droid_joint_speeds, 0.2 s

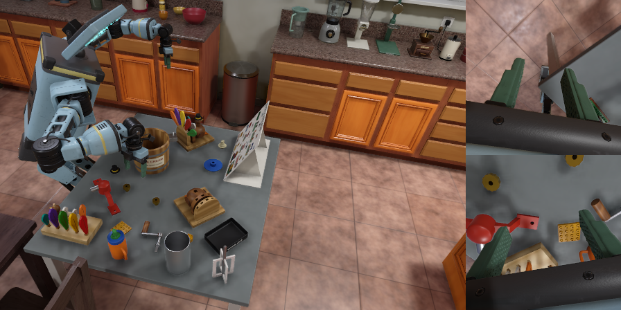R joints 117 118 -90 131 88 -98 -22, 218 -535 196, -9 -7 -99, 57 -82 1, 80. L joints 132 34 -102 74 104 -92 -143, 598 252 284, 0 0 -100, -1 -100 0, 44. Torso joints 423. Base. Camera 72 -1683 1202, 37 69 -63, 90 -42 7

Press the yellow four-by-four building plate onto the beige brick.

[0.00, 0.47, -0.40, -0.29, -0.31, 0.35, -0.62, 0.28, 0.00, 0.00, 0.00, 0.00, 0.00, 0.00, 0.00, 0.60, 0.000, 0.000, 0.000, 0.00]
